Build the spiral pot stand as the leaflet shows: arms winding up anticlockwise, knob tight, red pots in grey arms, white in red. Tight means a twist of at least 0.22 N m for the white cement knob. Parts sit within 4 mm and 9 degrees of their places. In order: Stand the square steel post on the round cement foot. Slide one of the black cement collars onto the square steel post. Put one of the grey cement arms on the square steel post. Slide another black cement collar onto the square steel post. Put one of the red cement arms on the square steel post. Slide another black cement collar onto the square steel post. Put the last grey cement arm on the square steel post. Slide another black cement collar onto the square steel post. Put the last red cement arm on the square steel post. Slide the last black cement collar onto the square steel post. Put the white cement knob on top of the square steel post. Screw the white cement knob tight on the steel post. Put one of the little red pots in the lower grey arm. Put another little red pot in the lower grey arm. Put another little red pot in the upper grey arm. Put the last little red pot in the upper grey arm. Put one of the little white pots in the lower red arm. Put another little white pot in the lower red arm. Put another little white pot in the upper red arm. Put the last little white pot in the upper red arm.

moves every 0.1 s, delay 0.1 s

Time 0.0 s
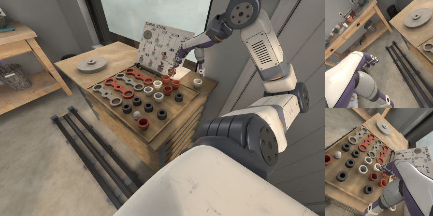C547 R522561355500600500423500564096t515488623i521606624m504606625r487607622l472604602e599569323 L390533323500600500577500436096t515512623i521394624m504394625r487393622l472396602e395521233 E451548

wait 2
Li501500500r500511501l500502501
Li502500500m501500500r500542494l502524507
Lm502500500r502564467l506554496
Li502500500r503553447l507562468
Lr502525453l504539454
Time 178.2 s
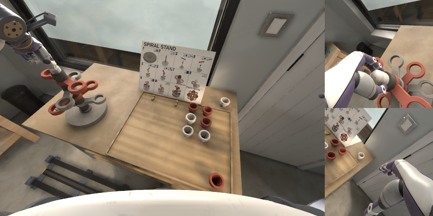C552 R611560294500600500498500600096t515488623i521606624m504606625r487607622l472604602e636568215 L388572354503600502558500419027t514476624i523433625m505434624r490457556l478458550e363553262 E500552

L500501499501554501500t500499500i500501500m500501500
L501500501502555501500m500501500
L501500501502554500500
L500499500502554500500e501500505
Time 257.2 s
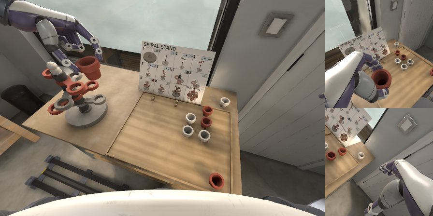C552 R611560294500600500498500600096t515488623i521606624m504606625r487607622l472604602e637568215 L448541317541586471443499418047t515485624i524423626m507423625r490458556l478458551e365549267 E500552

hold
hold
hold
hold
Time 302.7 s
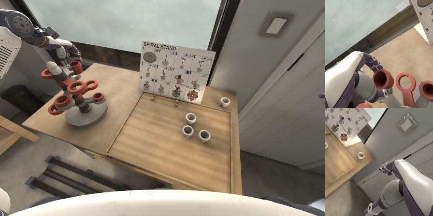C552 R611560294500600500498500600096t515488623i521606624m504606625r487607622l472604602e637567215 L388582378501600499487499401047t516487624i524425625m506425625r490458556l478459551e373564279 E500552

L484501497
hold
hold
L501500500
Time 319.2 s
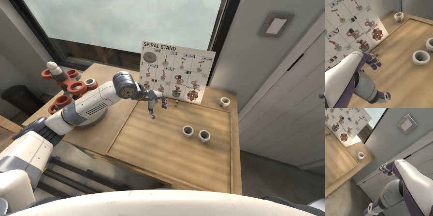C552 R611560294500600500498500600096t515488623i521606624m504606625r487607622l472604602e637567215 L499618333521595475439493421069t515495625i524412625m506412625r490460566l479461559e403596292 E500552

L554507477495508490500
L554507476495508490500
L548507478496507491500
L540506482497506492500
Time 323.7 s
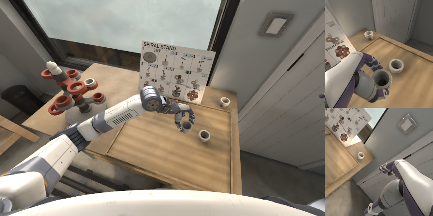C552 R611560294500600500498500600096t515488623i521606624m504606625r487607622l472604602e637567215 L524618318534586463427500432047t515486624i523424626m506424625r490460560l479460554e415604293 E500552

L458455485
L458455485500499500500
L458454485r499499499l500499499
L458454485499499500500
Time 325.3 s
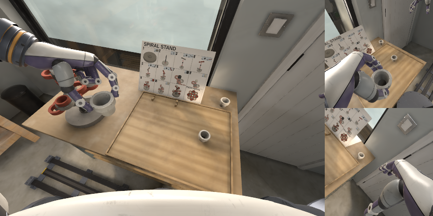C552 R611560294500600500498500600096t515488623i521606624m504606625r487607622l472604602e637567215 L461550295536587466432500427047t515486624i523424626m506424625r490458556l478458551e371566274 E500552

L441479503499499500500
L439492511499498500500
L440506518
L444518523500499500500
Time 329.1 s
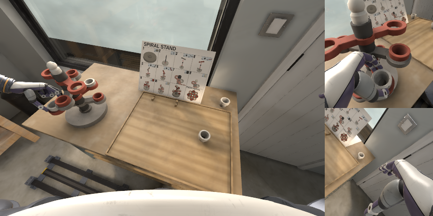C552 R611560294500600500498500600096t515488623i521606624m504606625r487607622l472604602e637567215 L376605334542586470439502421047t515486624i524424625m506424625r490457556l478458551e367579257 E500552

Lt500502500i500498500m500498500
Lt500504500i500496500m500496500
Lt500509499i500489499m500488500r500501502l500501501
Lt500509500i500490500m500485501r500500504l501503503
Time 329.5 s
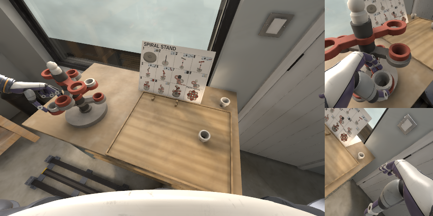C552 R611560294500600500498500600096t515488623i521606624m504606625r487607622l472604602e637567215 L376606334542586470439502421053t515490624i524421625m506423624r490457556l478458551e367579257 E500552

Lt500505500m500485500r500501504l501502506
Lt500500501m500489500r500503504l501501504
Lt500498500m500493500r500502504l500500502
Lr500501504l500500502
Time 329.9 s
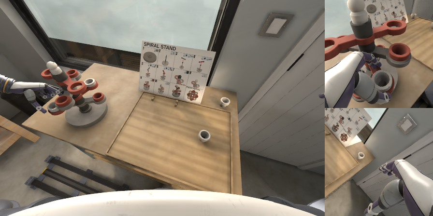C552 R611560294500600500498500600096t515488623i521606624m504606625r487607622l472604602e637567215 L376606334542586470439502421072t515496625i524412625m506407625r490459561l479460556e367579257 E500552

L500500500m500499501r500500504
Lm500501501r500500502
L497493502m500502501r500500502l500500502
L492482506m500503500
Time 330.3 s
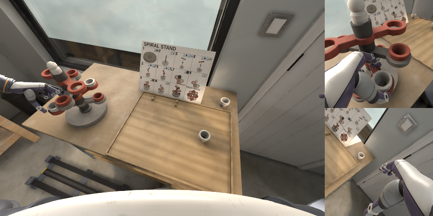C552 R611560294500600500498500600096t515488623i521606624m504606625r487607622l472604602e637567215 L376605334542586470439502421071t515495624i524412625m506406625r490460565l478460558e367579257 E500552

L490468506500501501500m500504500
L493458501502501502500
L500451490503503503500m500503500l501501501
L506447480505504504500
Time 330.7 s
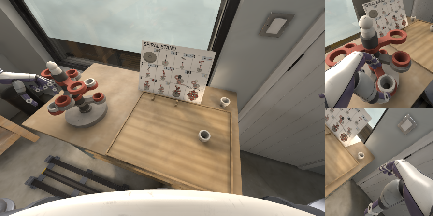C552 R611560294500600500498500600096t515488623i521606624m504606625r487607622l472604602e637567215 L373593335540587470438502421069t515495624i524412625m506410626r490460566l478460559e367575261 E500552

L514446474505505505500
L520449472506505506500e487479473
L531457474506505506500e488479473
L543470478506505505500
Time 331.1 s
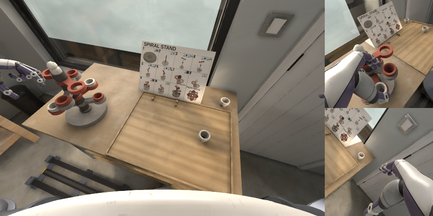C552 R611560294500600500498500600096t515488623i521606624m504606625r487607622l472604602e637568215 L378574326532591474433502426068t515495624i524412625m506412625r490460566l479461560e363568254 E500552

L553488484505504504500
L558503491504503503500
L559514496503503502500
L559519499503503502500
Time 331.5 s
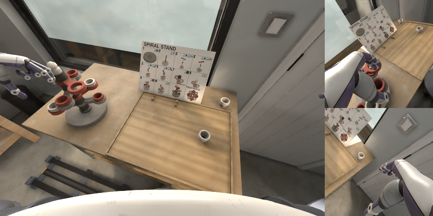C552 R611560294500600500498500600096t515488623i521606624m504606625r487607622l472604602e637567215 L397570321524595479429502429068t515495624i524412625m506412625r490460566l479461560e360564246 E500552

L560521499503502502500
L560521499503502502500
L560520499503502501500
L560520500503502501500
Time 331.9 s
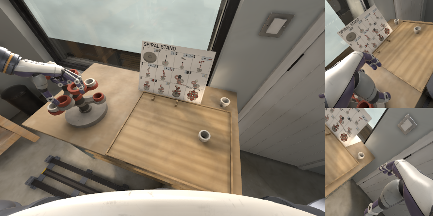C552 R611560294500600500498500600096t515488623i521606624m504606625r487607622l472604602e637567215 L422578321520596481427502432068t515495624i524412625m506412625r490460566l479461560e363571250 E500552

L559520500503502502500
L559520499503503502500
L559520499503503502500
L560521498503502502500
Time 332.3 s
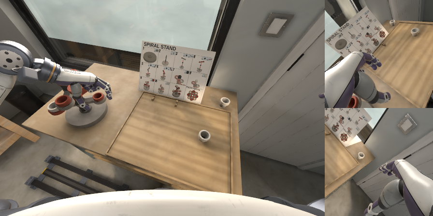C552 R611560294500600500498500600096t515488623i521606624m504606625r487607622l472604602e637567215 L442585321517597484425502434068t515495624i524412625m506412625r490460566l479461560e367578258 E500552

L558520498503502503500
L559520498503502503500
L558520499503502503500
L559520499504502502500
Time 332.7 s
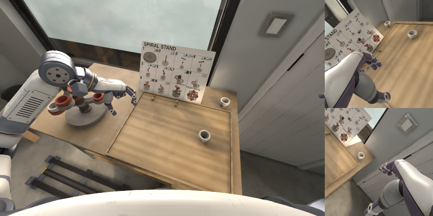C552 R611560294501600500498500600096t515488623i521606624m504606625r487607622l472604602e637567215 L464593321513598487423501437068t515495624i524412625m506412625r490460566l479461560e377586272 E500552

L559520499504503502500
L559520498503503502500
L559520498503502503500
L559520498503502503500
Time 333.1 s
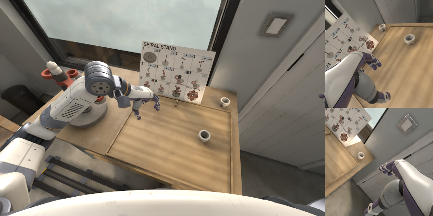C552 R611560294501600500498500600096t515488623i521606624m504606625r487607622l472604602e637567215 L486601321509599490420501440068t515495624i524412625m506412625r490460566l479461560e393594286 E500552

L559520498504502502500
L558521498503503502500
L558521498503502502500
L558520499503502502500
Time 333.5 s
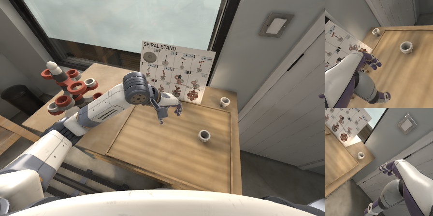C552 R611560294501600500498500600096t515488623i521606624m504606625r487607622l472604602e637567215 L511610321504600494418500442068t515495624i524412625m506412625r490460566l479461560e417600296 E500552

L559520499504502502500
L559520499504503502500
L557519495503502502500
L555518491503502502500
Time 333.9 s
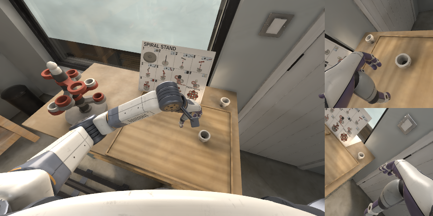C552 R611560294500600500498500600096t515488623i521606624m504606625r487607622l472604602e637567215 L530616321501600497417500445068t515495624i524412625m506412625r490460566l479461560e432601300 E500552

L547514485
L537509480
L522505481e518498500
L510502488500500500500
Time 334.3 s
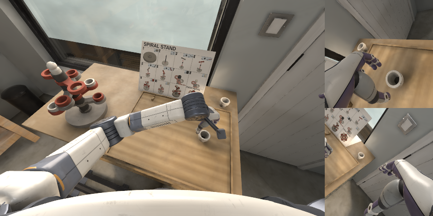C552 R611560294500600500498500600096t515488623i521606624m504606625r487607622l472604602e637567215 L547621315500600499416499446068t515495624i524412625m506412625r490460566l479461560e448602300 E500552

hold
hold
hold
L500509501
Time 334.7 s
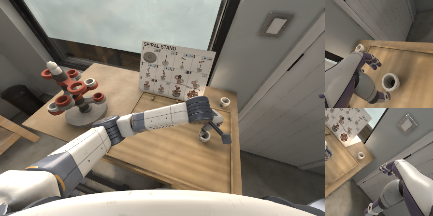C552 R611560294500600500498500600096t515488623i521606624m504606625r487607622l472604602e637567215 L549621313499600499416499446068t515495624i524412625m506412625r490460566l479461560e450601300 E500552

L500519500
L499527500
L499527500
L500524500
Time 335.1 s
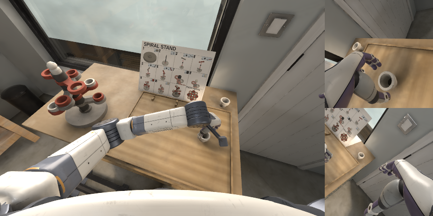C552 R611560294500600500498500600096t515488623i521606624m504606625r487607622l472604602e637567215 L549628313499600499416499446068t515495624i524412625m506412625r490460566l479461560e449603299 E500552

L500518500
L500510500
hold
hold
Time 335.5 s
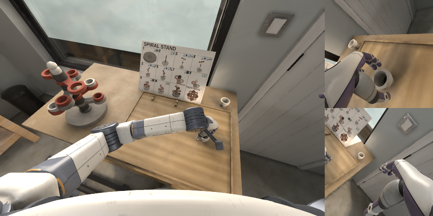C552 R611560294500600500498500600096t515488623i521606624m504606625r487607622l472604602e637567215 L548634313499600499416499446068t515495624i524412625m506412625r490460566l479461560e448606296 E500552

hold
Lt500495500i500505500m500505500
hold
Lt500495500i500505500m500505500
Lt500495500i500505500m500505500
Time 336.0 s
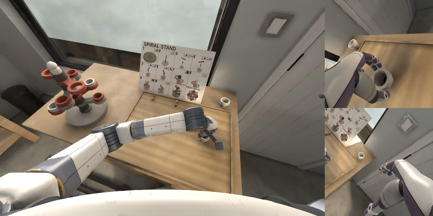C552 R611560294500600500498500600096t515488623i521606624m504606625r487607622l472604602e637567215 L548634313500600499416499446059t515491624i524417625m506417625r490460566l479461560e448606296 E500552

Lt500496500i500505500m500505500
Lt500496500i500505500m500505500
Lt500496500i500505500m500505500
Lt500496500i500505500m500502500
Lt500497500i499501500
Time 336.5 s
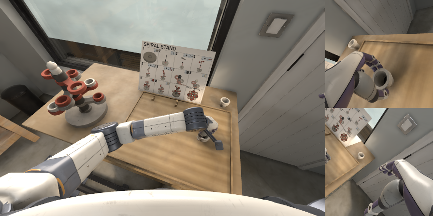C552 R611560294500600500498500600096t515488623i521606624m504606625r487607622l472604602e637567215 L548634313500600499416499446050t515487624i524422625m506422626r490460566l479461560e448606296 E500552

Lt501490499i499503500m500504499r500500498l500499498
Lt501483498i499507499m500508498r500500497l501500497
Lt501482498i499508499
L500498500t501482497i499510498m500510497r500500497l501500497
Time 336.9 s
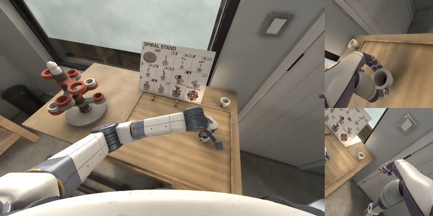C552 R611560294500600500498500600096t515488623i521606624m504606625r487607622l472604602e637567215 L548634313500600499416499446048t515485624i524423626m506422625r490460564l479461558e448606296 E500552

L498486501t501482497r500500497
L493472502l500500497
L478466505r500500497l500500498
L461468508
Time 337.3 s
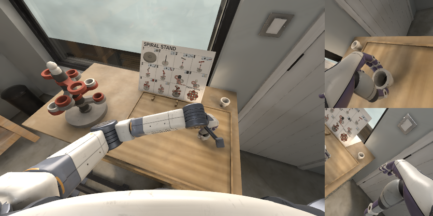C552 R611560294500600500498500600096t515488623i521606624m504606625r487607622l472604602e637567215 L547628314500600499416499446047t515485624i524423625m506423625r490460561l479461555e447605297 E500552

L448471510r500499497l500499498e456488508
L445472511e452487506
L444473512
L446474512r499499498l500499499
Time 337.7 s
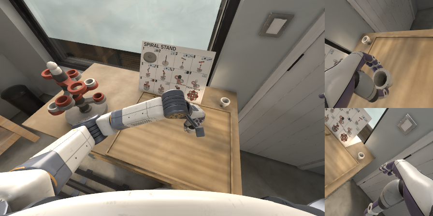C552 R611560294500600500498500600096t515488623i521606624m504606625r487607622l472604602e637568215 L528617317500600500416500446047t515485624i524423625m506423625r490459558l479460552e434601300 E500552

L446473511
L445474511
L445473511m500509498r500499499l500499499
L445473512
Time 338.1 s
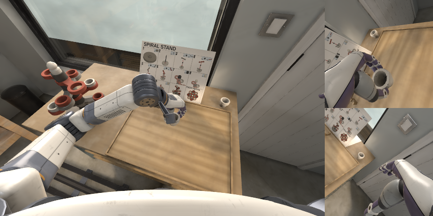C552 R611560294500600500498500600096t515488623i521606624m504606625r487607622l472604602e637568215 L507607321500600500416500446047t515485624i524423625m506423625r490459557l478459552e416596299 E500552

L446473512
L445474512
L446474511
L445473511
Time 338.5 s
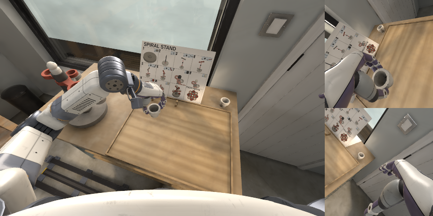C552 R611560294500600500498500600096t515488623i521606624m504606625r487607622l472604602e637568215 L487597325500600500416500446047t515485624i524423625m507423625r490458556l478458551e399589294 E500552

L446473511
L446473512
L446474512
L445474511
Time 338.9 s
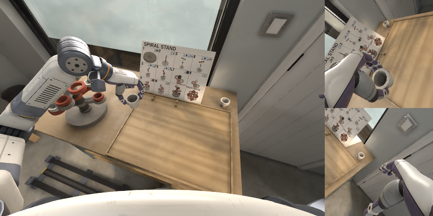C552 R611560294500600500498500600096t515488623i521606624m504606625r487607622l472604602e637568215 L466587329500600500416500446047t515485624i524423625m507423625r490458556l478458551e385581286 E500552

L445474511
L445473511
L446474512
L446475512
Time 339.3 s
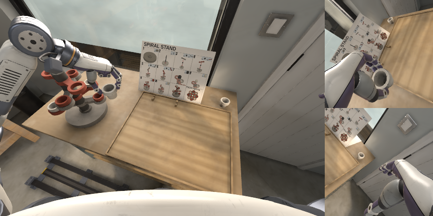C552 R611560294500600500498500600096t515488623i521606624m504606625r487607622l472604602e637568215 L445577333500600500416500446047t515485624i524423625m507423625r490458556l478458551e375574277 E500552

L446479513
L447484513
L448492514
L452498515
